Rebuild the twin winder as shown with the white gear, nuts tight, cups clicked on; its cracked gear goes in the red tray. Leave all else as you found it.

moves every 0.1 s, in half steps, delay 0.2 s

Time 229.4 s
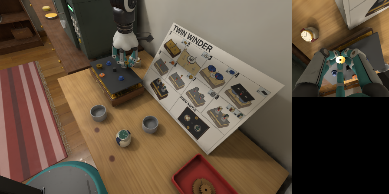C549 R484602387500600500425500434020t500484646i516495646m510515646r489515646l483495646e445463331

R497500497
hold
R499502496
hold
R498500494
R498498494
R498498494
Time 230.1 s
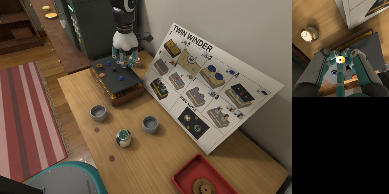C549 R484602386500600500424500434020t500484646i516495647m510515646r489515646l483495646e445462330

R495496494
R496496496
R497500497
R497502497
R497502497
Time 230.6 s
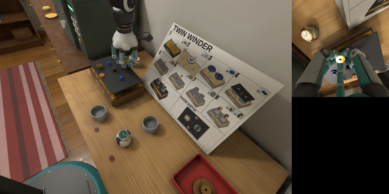C549 R484601386500600500424500434019t500483646i516495647m510515646r489515646l483495646e445462330

R497504497
hold
R495502497
R493500498
Rt499510494r513484488l517509489
R493498498
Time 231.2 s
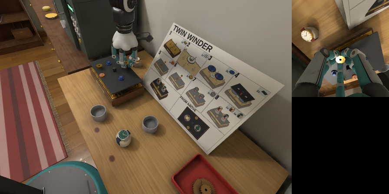C549 R484602386500600500424500435019t500483646i516495647m511515646r489515646l483495646e445462331

R493496498
R496498498t499510495r513483487l517510489
R499500499
R499502499t499510495m486489490r512484488
hold
